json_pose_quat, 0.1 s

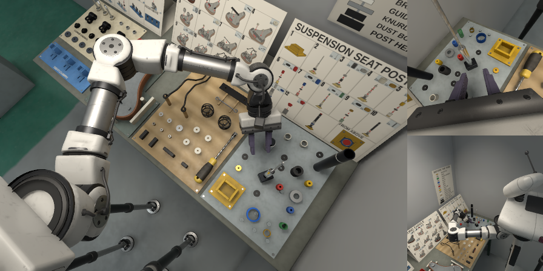R 625 -220 115, -49 -46 -74, -68 73 1, 36. Base. Camera 423 -232 790, 19 26 -95, 60 -80 -9
{"arm": {"position": [0.625, -0.220, 0.115], "rotation": [0.338, 0.344, -0.866, 0.131], "gripper": 0.036}, "base": [0.000, 0.000, 0.000]}

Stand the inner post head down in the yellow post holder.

{"arm": {"position": [0.626, -0.244, 0.103], "rotation": [0.347, 0.353, -0.857, 0.147]}}
